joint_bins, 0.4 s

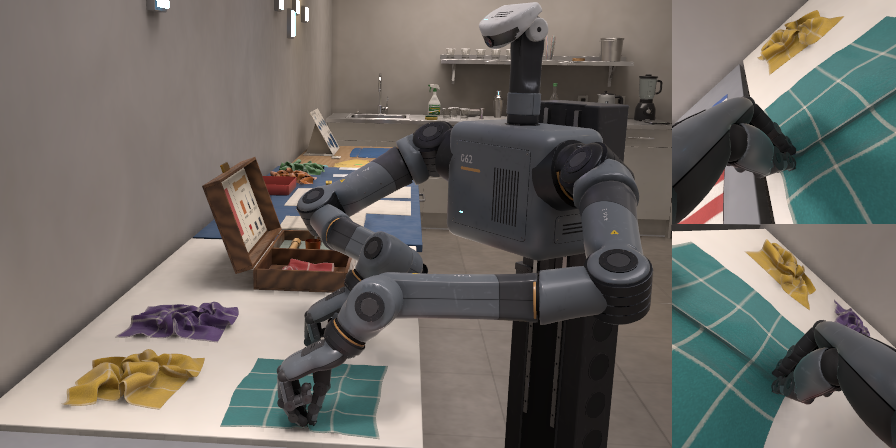R joints 54 35 -80 116 27 -107 125, 482 -27 869, 1 2 -100, 81 -58 0, 0, tips 17 37 124, 24 51 125, 6 51 125, -13 40 59. L joints 41 55 -52 99 59 -49 13, 629 158 869, -1 -2 -100, -80 59 0, 0, tips 16 -37 125, 24 -51 125, 6 -49 125, -13 -41 58. Torso joints 663. Base. Camera 1170 1134 1415, -51 -83 -21, -86 52 1

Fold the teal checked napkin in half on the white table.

142 135 138 144 148 115 129 0 128 128 128 128 128 128 128 128 128 128 129 127 136 137 136 140 139 114 131 0 128 128 128 128 128 128 128 128 128 128 127 127 128 128 128 128
